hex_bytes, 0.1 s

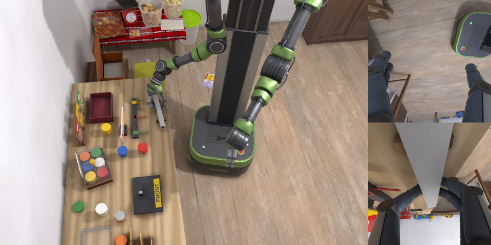R -111 1531 1130, 16 82 -55, 96 0 27, 20, tips 0 -18 144, 12 19 146, -12 19 146. L 251 1354 755, 0 100 0, 13 0 99, 126, tips 0 75 145, 12 -74 147, -12 -74 147. Base. Camera 1561, 2 83 56, 100 -3 0

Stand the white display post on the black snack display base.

7E18037D9800800800F67800800800800800800800800800800800800800800800000800800800800800800800800800800800800
